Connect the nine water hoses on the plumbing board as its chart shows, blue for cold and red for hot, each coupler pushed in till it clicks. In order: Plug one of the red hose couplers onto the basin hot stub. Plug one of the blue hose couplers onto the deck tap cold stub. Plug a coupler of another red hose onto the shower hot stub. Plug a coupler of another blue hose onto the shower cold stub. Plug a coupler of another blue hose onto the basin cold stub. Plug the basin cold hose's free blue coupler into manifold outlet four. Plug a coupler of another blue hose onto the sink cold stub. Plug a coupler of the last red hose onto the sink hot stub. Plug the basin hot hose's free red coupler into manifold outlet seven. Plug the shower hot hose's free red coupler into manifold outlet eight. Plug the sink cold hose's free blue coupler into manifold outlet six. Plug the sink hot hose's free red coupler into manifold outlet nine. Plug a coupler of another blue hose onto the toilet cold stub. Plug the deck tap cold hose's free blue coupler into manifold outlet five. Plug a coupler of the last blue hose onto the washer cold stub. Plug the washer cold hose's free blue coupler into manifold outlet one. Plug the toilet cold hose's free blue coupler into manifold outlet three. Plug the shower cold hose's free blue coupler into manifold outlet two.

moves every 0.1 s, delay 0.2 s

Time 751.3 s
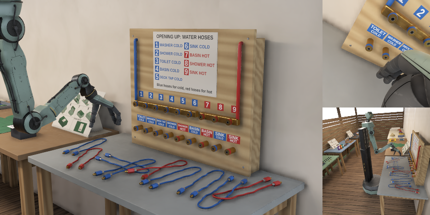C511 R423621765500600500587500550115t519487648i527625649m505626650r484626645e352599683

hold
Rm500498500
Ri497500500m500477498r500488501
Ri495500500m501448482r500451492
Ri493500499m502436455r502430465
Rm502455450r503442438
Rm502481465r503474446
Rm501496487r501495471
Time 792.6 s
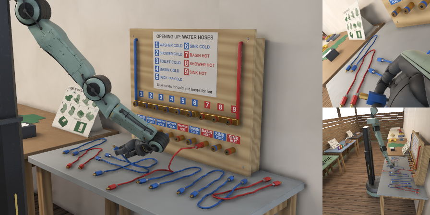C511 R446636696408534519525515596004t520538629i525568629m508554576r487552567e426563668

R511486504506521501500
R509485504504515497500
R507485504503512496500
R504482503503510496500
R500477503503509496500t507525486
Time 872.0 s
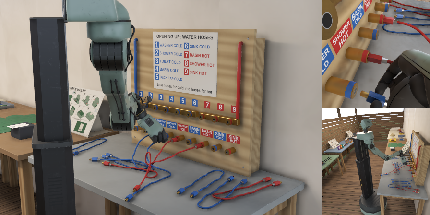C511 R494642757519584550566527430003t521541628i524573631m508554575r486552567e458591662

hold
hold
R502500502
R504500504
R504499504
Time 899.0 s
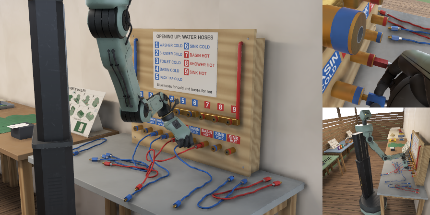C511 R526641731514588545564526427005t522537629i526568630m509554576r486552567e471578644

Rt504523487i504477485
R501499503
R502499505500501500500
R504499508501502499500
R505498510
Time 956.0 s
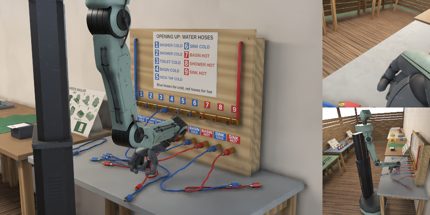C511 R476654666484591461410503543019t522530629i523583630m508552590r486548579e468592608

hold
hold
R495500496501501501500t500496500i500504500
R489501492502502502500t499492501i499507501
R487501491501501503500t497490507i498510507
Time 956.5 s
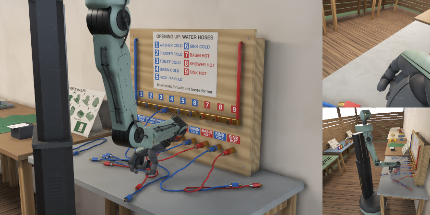C511 R475654665483591462410502544020t522529629i523584630m508552590r486548579e467592607

R488502491500500504500t497489513i497511513
R490503493500499504500t498489515i498511516
R492505494500499504500t500492512i499507512
R494506495500499505500t502496507
R495506496499499505500
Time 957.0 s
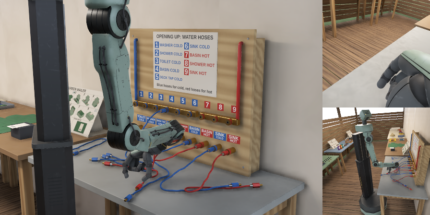C511 R469656661477590463410496544046t519512646i519602648m508552590r486548579e464593603

R497505498499499503500
R498505500499499502500t501499500
R495505503498501502500t498499500
R491504505497503503500
R488502507498506502500
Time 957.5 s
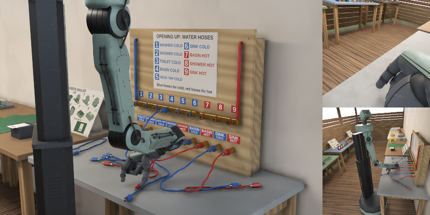C511 R466659660472587460410491543048t521510649i519602650m508552590r486548579e466593604

R488500508500508501500
R492500505501506500500
Rt499501500
R500500500
hold
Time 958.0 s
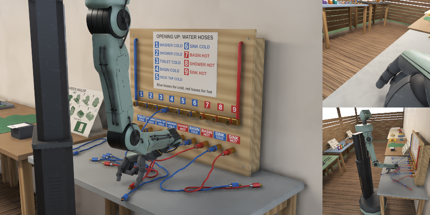C511 R461659663467586462415490551048t520510649i519602650m508552590r486548579e464593603

hold
hold
R502504497499500499500t500501499i500499498
R505508495498501498500t500504493i500495492
R506511493497502497500t501507486i501492487
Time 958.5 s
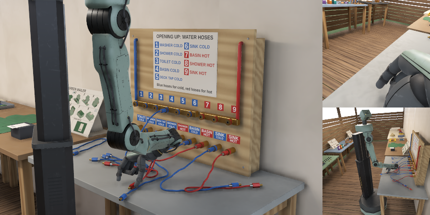C511 R462659663467586462415491552045t520512649i519601650m508552590r486548579e464593603

R507513491497503497500t502508482i502492484
R507512492498503497500t501509487i502492489
R507509494499502496500t501506493i502491494
R505507497499501497500t501507498i501496498
R503505499t500502499i500497499
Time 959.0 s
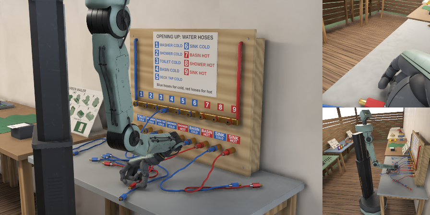C511 R466665659471587459417498556026t522525629i522587631m508552590r486548579e464593601

Ri500498500
R500503500t498501500
R500502500t498500501i500499500
R500501500500500500500t498506500i501494498m500500497r500500498
Rt498502501i500499500m499500500r500500501
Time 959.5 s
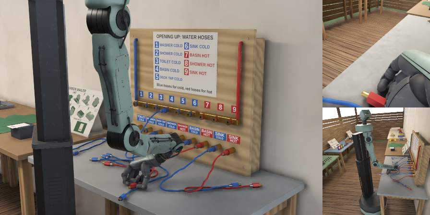C511 R467666658472587459417500556021t524528627i523583630m508552590r486548579e464593602

Rt498503500i500497499m499500500r501500500
R499502501500500500500t498500501i500503501m500500502r500500502
Rt497500502
hold
Rt496500501
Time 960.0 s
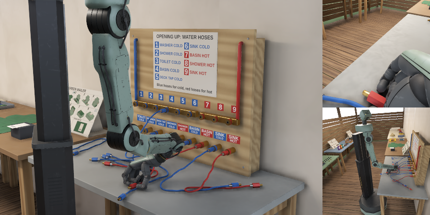C511 R467666658472587459417500556018t525529628i523581630m508552589r487549580e464593602

hold
Ri499499500
Rt497500500i500495500
Rt498500500
Ri501495500
Rt498500501i501495500
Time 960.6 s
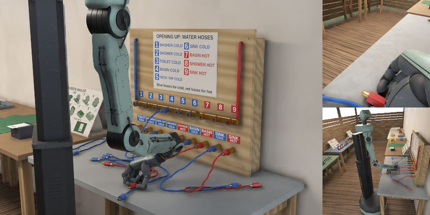C511 R467666658472587459417501556017t524529628i523579630m508552590r486549580e464593602

Ri501495500
Ri500495500
Ri500495500
Ri500495500
R499502500t498502500i501498499m500500499r500500499
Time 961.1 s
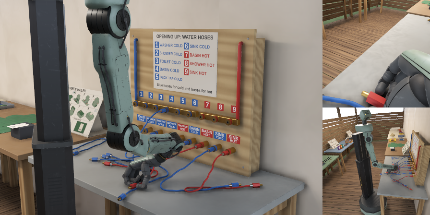C511 R467666659472587459417500556014t525529628i524572631m508552590r486549580e464593602

Rt499510498i502492496m500500497r500500497
Rt499519494i503485491m500499496r500500496
Rt500525490i504480487m500500496r500500496
Rt500524489i504480488m500500496r500500496
Rt501524489i504480489m500500496r500500497
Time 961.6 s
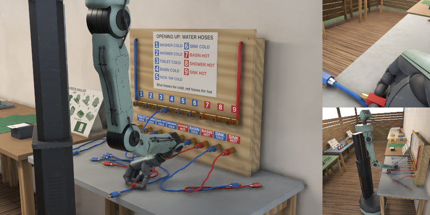C511 R467666658472587459417500556005t524535628i525567628m508552586r486549576e464593602

Rm500500496r500500497
Rt501524488i504479488m500500496r500501497
Rt501524487i504478487m500500496r500501497
hold
Rm500501497r500501497
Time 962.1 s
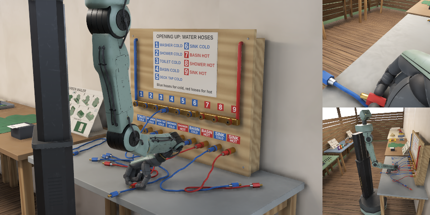C511 R467666658472587459417500556005t524536629i525567629m508552579r486550571e464593602

R498502501
R501491503500502500500
R504478505500505500500t501525486i504477486m500501499r500501499
R512468509499515500500
R518466512498526499500
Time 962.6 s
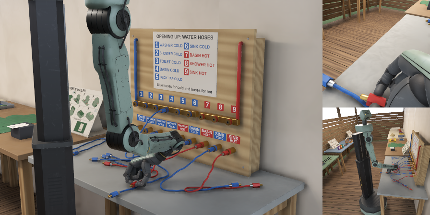C511 R468661660471587460419501559005t522536630i525567630m508553576r486551568e464593600

R521469514498532498500
R522472514498533498500
R522476514497533499500
R521478514497533499500
R520480514497533499500
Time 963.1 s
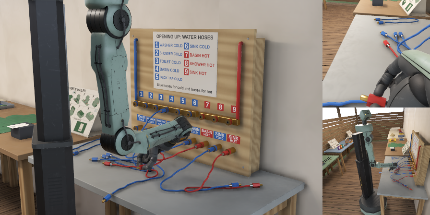C511 R479645668456587478464506593005t521537630i525567630m508554576r486552568e459594593

R519481514497534499500
R520482514497534500500
R520483513498534500500
R520484513497534500500
R519484514497533500500
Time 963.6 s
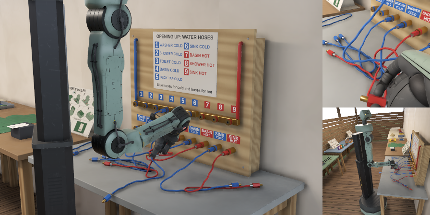C511 R490635677450586503526512596005t520537630i525568631m508554576r486552568e452594586

R518485513498532500500
R517486512498531501500
R517486513498531501500
R517486513499530501500
R517487513499529501500
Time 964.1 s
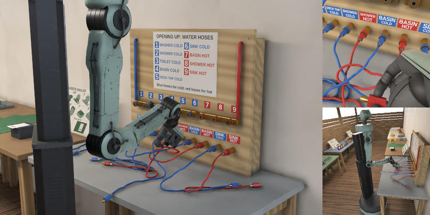C511 R500626685457586527575517564005t520537630i525568631m508554576r486552568e450594583

R518487514499530501500
R518486515499531501500
R519486515499531502500
R520486516500532502500
R521486518500532502500t506525485i505476484
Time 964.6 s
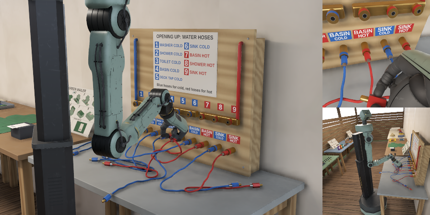C511 R509620693473586544596520518005t520537630i525568631m508554576r486552568e454594586

R522486519500533502500
R523486521500533502500
R524485523500533502500
R526486524500532502500
R527488525501529502500
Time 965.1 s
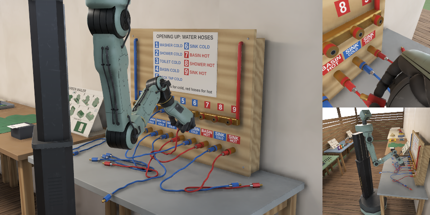C511 R524611705504584554585525454005t523537630i525567631m508554576r486552568e465591612

R525492524501520502500
R521495520500510501500
R512497510
hold
R500499499
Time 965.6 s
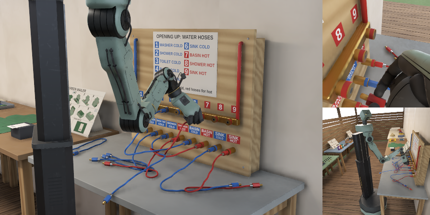C511 R536607716519584551565528430005t523537630i525567631m508554576r486552568e472584632

Rt501521488i504480487m500500499r500501499
Rt501516491i504483490m500501498r500501498
Rt500512494i502487493
hold
Rm500500501
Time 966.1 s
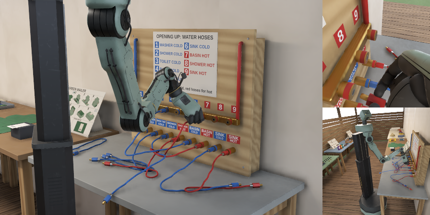C511 R536607716519584551566528430006t523536630i524568631m508555574r486552566e472584631

hold
R500500500t501512494m500499501r500499501
hold
R503499502
R507498504
R507498504
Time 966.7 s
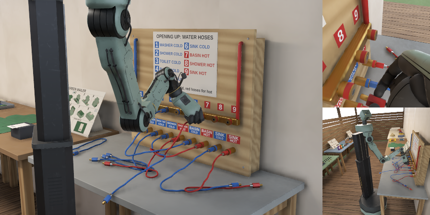C511 R536607716519584551566528430006t523536630i524568631m508554575r486552567e473584632

R504499503
R503500502
R503499502499499501500
R502498502498498502500
R503498502496496503500
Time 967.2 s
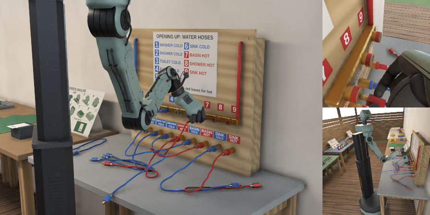C511 R539607718519584551566528430006t523536630i524568631m508554575r486552567e474582634

R504498502495495504500
R504496502496495504500t501514494i504484490
R503496502498497503500t501516492i504482487
R502497502t502518491i505479485
Rt502520490i505477483
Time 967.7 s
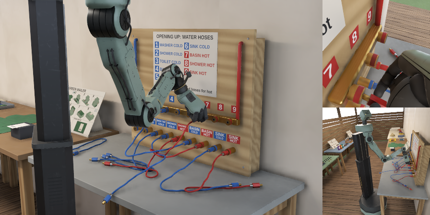C511 R540606718509588546569527433005t522537629i524568632m508554575r486552567e477580637

Rt503523488i506475481
Ri506475480
R501497502500500500500
R502496502497499503500
R503495503494498506500
